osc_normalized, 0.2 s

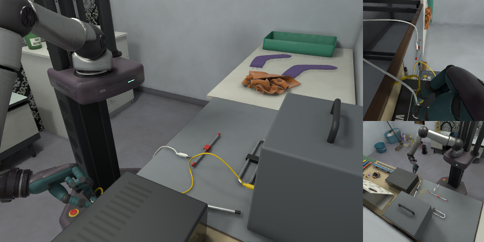R 455 -268 59, 76 34 -55, -26 94 22, 0, tips 19 35 125, 24 51 126, 6 45 62, -10 43 56, -22 42 51. Base. Camera 900 -423 522, -59 62 -52, 73 69 -2

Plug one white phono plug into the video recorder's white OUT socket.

[0.016, 0.010, 0.000, -0.009, -0.013, -0.002, 1.00, 0.000, 0.000, 0.000, 0.000, 0.000, 0.000, 0.000, 0.000, 0.000, 0.000, 0.000, 0.000, 0.000, 0.000, 0.000, 0.000, 0.000, 0.000]
